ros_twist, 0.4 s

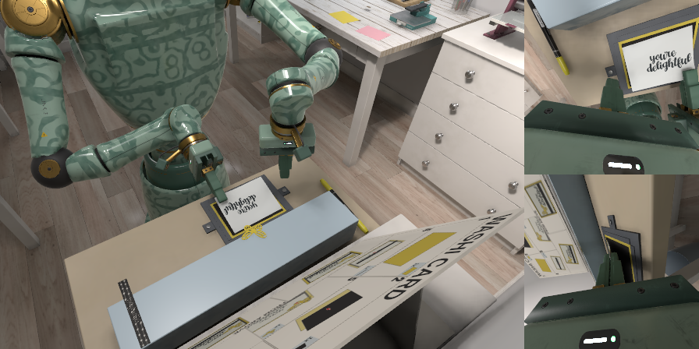R 489 -45 33, 91 -1 -41, -41 0 -91, 0. L 527 100 70, 0 0 -100, -49 -87 0, 0. Base. Camera 945 -219 616, -58 36 -73, 53 85 0

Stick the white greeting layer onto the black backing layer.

right_twist: {linear: {x: 0.003, y: -0.001, z: -0.016}, angular: {x: 0.00, y: 0.37, z: -0.01}}
right_gripper: {position: 0.000}
left_twist: {linear: {x: 0.019, y: -0.185, z: -0.026}, angular: {x: 0.00, y: 0.00, z: 0.00}}
left_gripper: {position: 0.000}
cmd_vel: {linear: {x: 0.000, y: 0.000}, angular: {z: 0.000}}
